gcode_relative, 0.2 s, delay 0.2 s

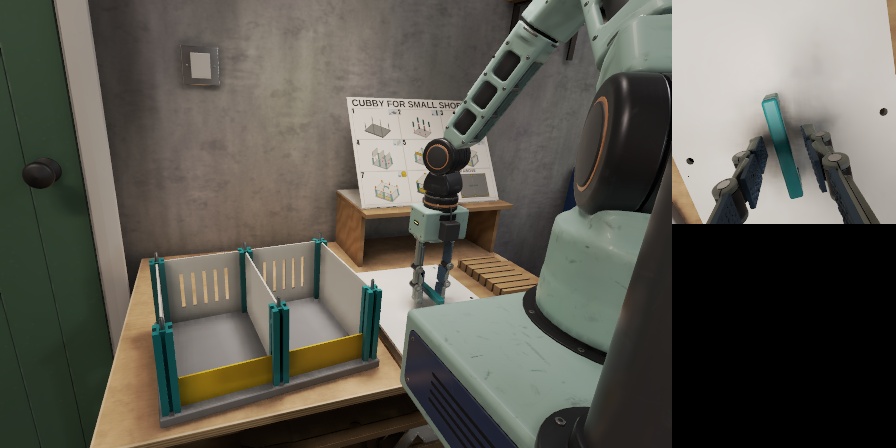R 463 -108 59, 0 0 -100, -2 -100 0, 40. Base. Camera -166 328 453, 89 -32 -33, -32 -95 4

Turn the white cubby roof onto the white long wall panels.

G91 G1 X0.0 Y0.0 Z0.0 A0.0 B0.0 C0.0 S0.0
